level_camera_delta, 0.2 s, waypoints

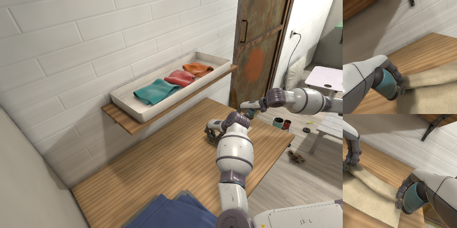R 359 802 906, -15 99 0, -63 -9 77, 11, tips 22 44 153, 30 74 154, 5 76 154. L 169 799 784, 1 99 13, 73 9 -68, 10, tips 22 -44 153, 30 -74 154, 6 -75 154. Base. Camera 844, -7 61 79, 99 11 0

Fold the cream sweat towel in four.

R500500500500500500517t500489500i500507500m500507500 L500500500500500500518t499511501i499492500m500492501 B500500500
